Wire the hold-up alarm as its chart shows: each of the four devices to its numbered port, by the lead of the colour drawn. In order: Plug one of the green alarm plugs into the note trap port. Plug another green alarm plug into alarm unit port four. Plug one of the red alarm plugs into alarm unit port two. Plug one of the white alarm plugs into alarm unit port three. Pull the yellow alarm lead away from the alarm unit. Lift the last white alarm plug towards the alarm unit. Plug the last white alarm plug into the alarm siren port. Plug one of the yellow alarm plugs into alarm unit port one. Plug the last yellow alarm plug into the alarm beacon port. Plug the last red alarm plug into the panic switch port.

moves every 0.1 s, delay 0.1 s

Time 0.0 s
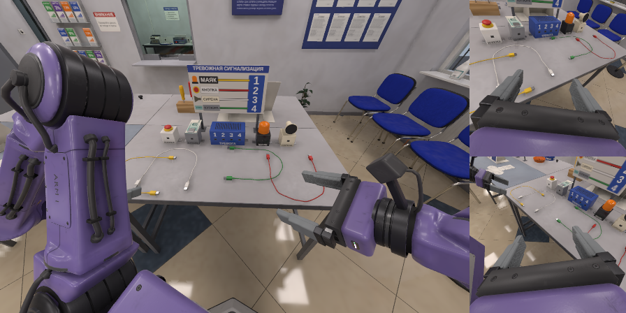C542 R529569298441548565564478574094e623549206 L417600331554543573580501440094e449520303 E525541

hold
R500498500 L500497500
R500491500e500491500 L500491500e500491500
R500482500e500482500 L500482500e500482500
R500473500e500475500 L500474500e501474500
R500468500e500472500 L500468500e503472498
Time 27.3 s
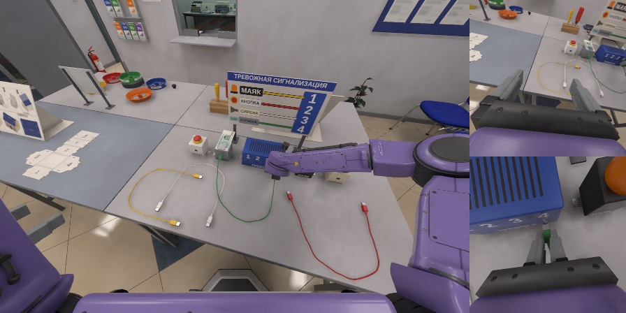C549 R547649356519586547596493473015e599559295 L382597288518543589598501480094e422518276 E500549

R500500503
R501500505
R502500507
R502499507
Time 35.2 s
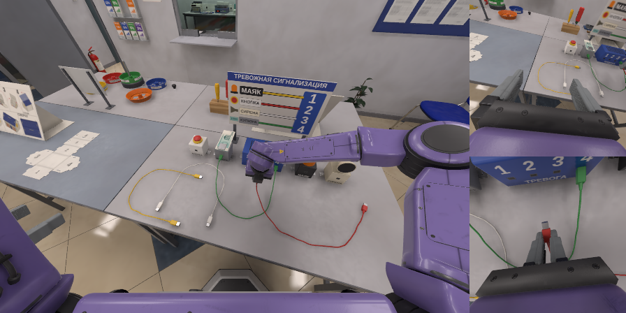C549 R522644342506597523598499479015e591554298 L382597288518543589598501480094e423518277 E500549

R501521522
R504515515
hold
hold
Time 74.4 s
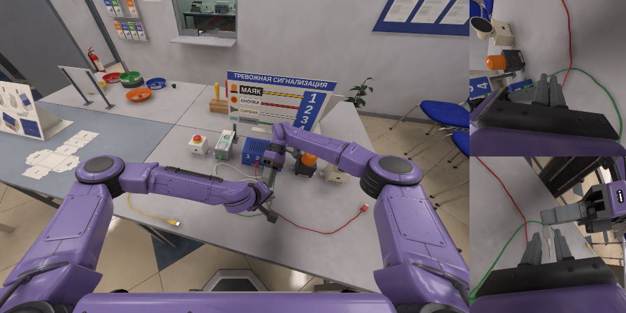C549 R529637327471561426438429465028e591581301 L534639320561571535439571465007e418584305 E500549

R498503496
hold
hold
R500500500500501500472
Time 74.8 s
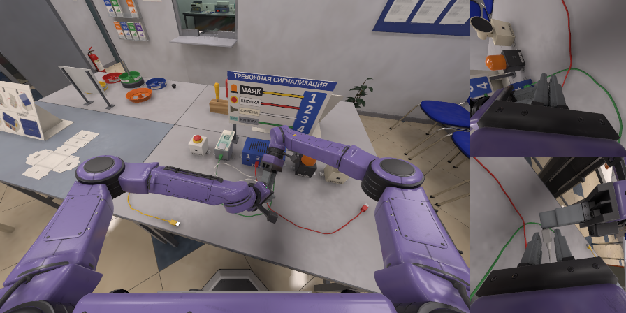C549 R529638326471561426438429465028e592582301 L534639320561571535439571465007e418584305 E500549

hold
hold
hold
R500499500500500500500 L500500500
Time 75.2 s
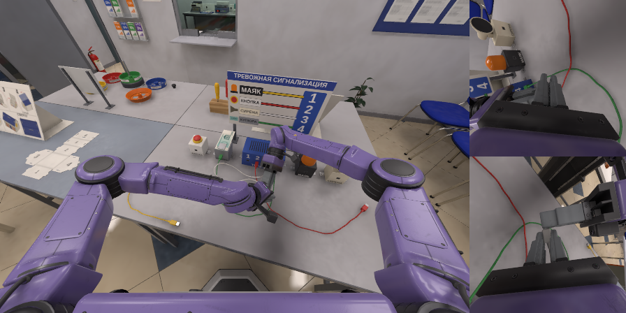C549 R529638326471561426438429465015e592582301 L534639320561571535439571465007e418584305 E500549

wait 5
R501500500
hold
hold
L500500500500500500521
hold
hold
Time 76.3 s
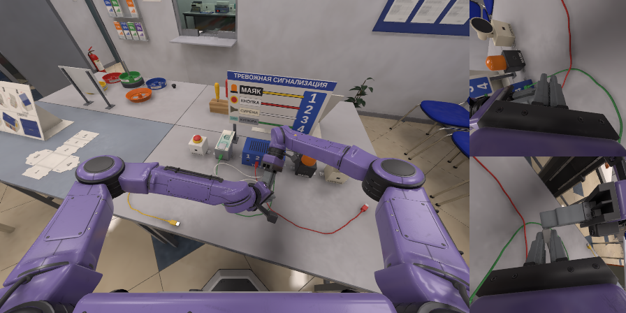C549 R529638326471561427438429465015e592582301 L534639320561571535439571465012e418584305 E500549

hold
L497497498
L493492496
L481483493499496501500
L466473490497490501500
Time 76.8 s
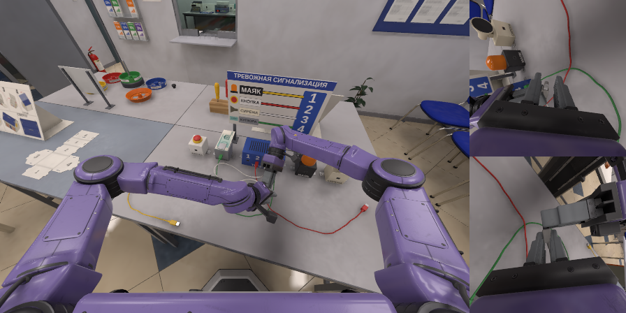C549 R529638326471561426438429466015e592582300 L532638319561571535439571465028e416583305 E500549

L452469493494481502500
L444472498491474503500e466479486
R503499499500498500500 L441479505489470503500
R510500498501494499500 L442486512488468502500
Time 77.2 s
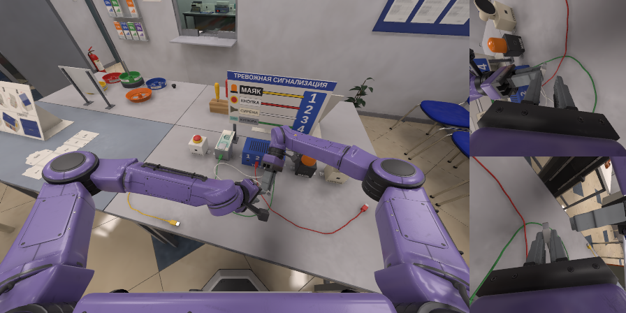C549 R529638326471561426438429466015e592582301 L519629317553574541445567451028e407577302 E500549

R523500497503487497500 L442491515489467501500
R538500495505478494500 L443494516488466500500
R548499494506471492500 L442495515489466499500
R552499495507467492500 L442496514488466498500e470498477
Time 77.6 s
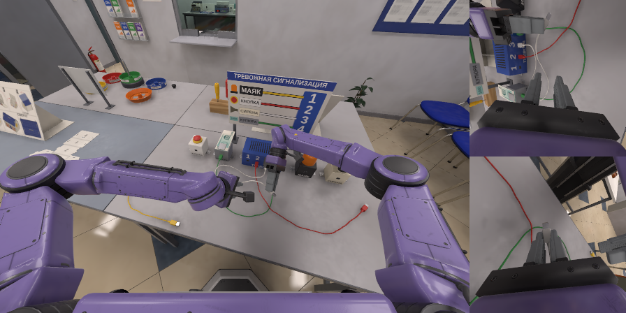C549 R538638324486565425443433453014e592576301 L497625322533581548472557423028e394572294 E500549

R551499496508466492500 L442496512489467496500e469501473
R549499497509466493500 L442496511489467495500e470501471
R548499498510466494500 L441496509490467494500e471501468
R546499499510465495500 L441495509491466494500e470501466
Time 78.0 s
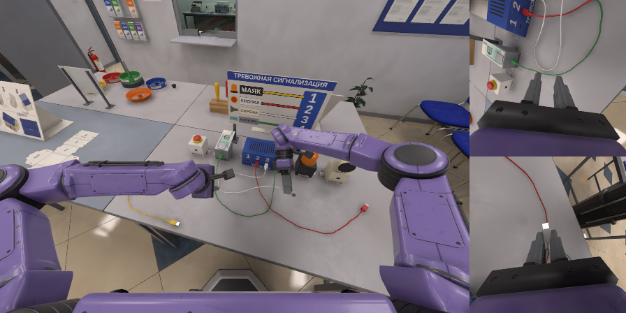C549 R553638323516571431458442430014e593568300 L480624326521586547503548412028e386572287 E500549

R545499500511465496500 L441495508492466492500e472504463
R543499500511465497500 L440495507492466491500
R541499501511466498500 L440495506493467491500
R540499501511466500500 L439495505494467490500
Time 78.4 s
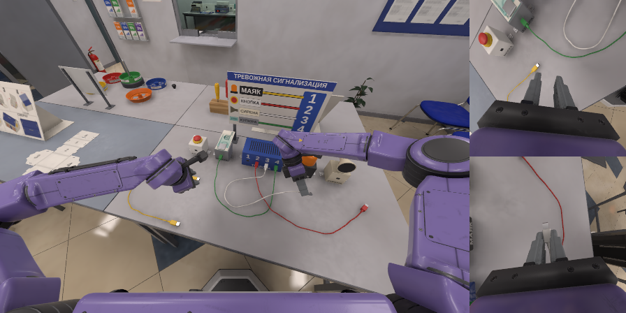C549 R568639323543577453488453412014e598560295 L460622329511589544541536417028e376574274 E500549

R539499502511466501500 L440495505496467490500
R538499502511466502500 L439494504497467489500
R537499502511466503500 L439494503499467489500
R536499502511466504500 L437494501500467489500
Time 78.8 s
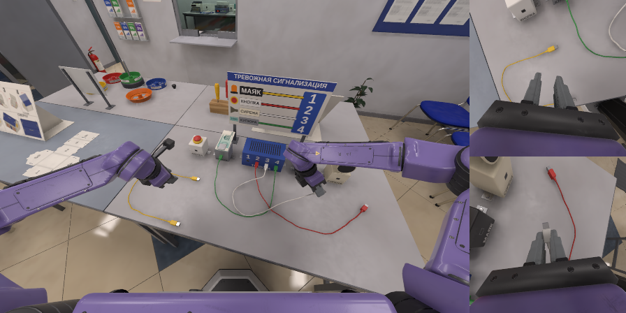C549 R582639323555582484524465409014e609555285 L439621331505591542574524437028e368575259 E500549

R536499502510466505500 L437494499501468489500
R536500501510467506500e548531423 L436493497502468489500
R535502502509468507500e544554414 L438493496503469490500
R531505504508470507500e533582412 L440492497504471491500
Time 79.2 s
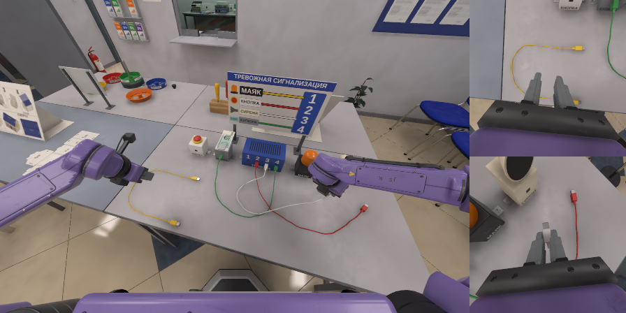C549 R595638324550585516560478423014e625558264 L418619331501590544595513471028e365576241 E500549

R528507508506471507500e515596417 L443492499505474492500
R528514513506470507500e498591427 L445494502505477494500
R530519518506470508500e488570442 L448495504504480495500
R526524521505474507500e488544464 L459497504503487497500
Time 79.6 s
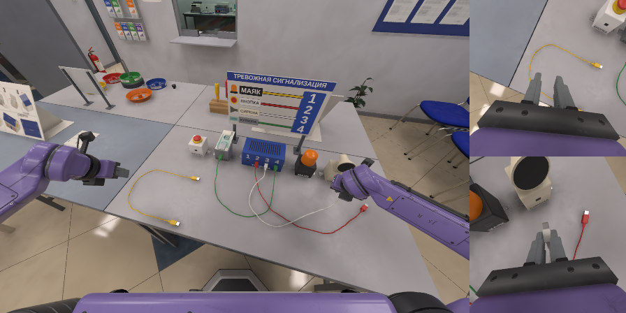C549 R605640327532587538585491449014e632587236 L397616331496588548600503503028e365577228 E500549

R518523523504480506500 L472497503
R510520520502487504500 L486498502
R505515515 L494499501
R503508508
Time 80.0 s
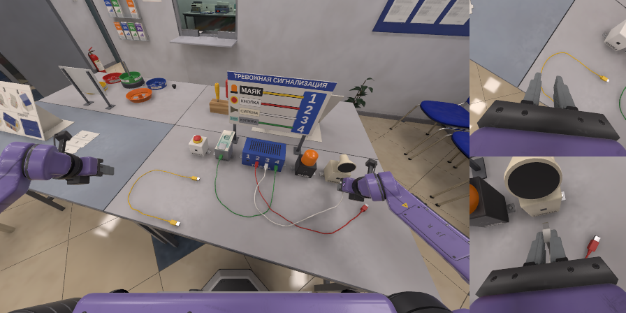C549 R612648334514587548596499473014e630598228 L386615332493587550599500514028e365578225 E500549

hold
hold
R500500500
hold
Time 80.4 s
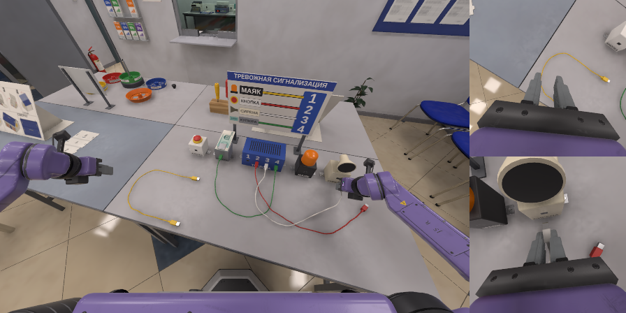C549 R613650336513587548597500475014e630597229 L386615332493586550599500514028e366578225 E500549

hold
R500500502
R501501504
R501501505
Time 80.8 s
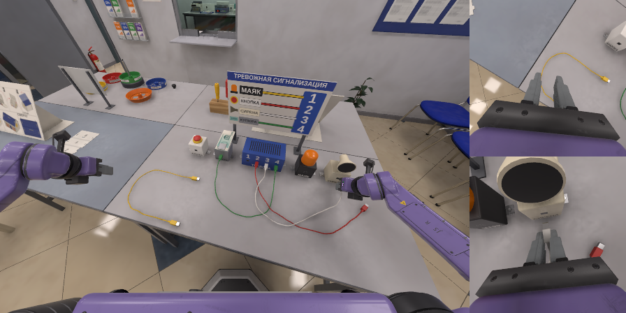C549 R613650336513587548597500475014e630597229 L386615331493587550599500514028e366578224 E500549

R502502506
R502502506501501500500
R503501507
R502501507
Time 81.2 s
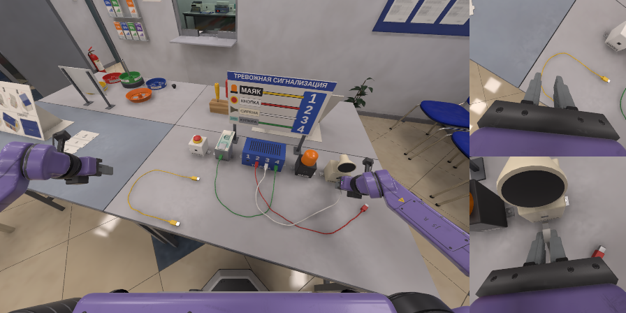C549 R613651338513587548597500474014e631595231 L386615331493587550599500514028e366578224 E500549

R502500507
R502500507e503488509
R502499507e503486510
R501499507500499500500e503483512
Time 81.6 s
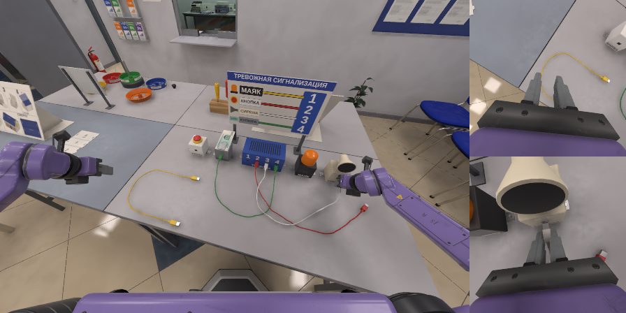C549 R614651340513586549596500474014e631593234 L386615332493587550599500514028e366578225 E500549

R501499507
R502500508
R503500509
R503500509e502477513
